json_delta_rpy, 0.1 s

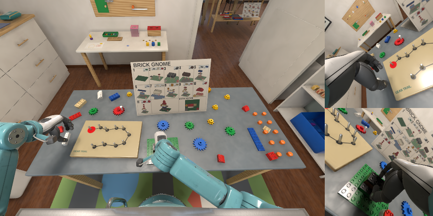R 370 12 46, 0 0 -100, 100 7 0, 16, tips 17 25 107, 17 67 108, 6 45 63. L 389 401 143, 0 0 -100, -99 -14 0, 38, tips 15 -21 124, 24 -74 125, 6 -74 125. Base. Head 0 52. Camera 138 0 633, 62 0 -78, 0 -100 0

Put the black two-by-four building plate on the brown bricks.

{"right": {"position": {"x": 0.5, "y": 0.0, "z": -1.2}, "grip": 0.00}}
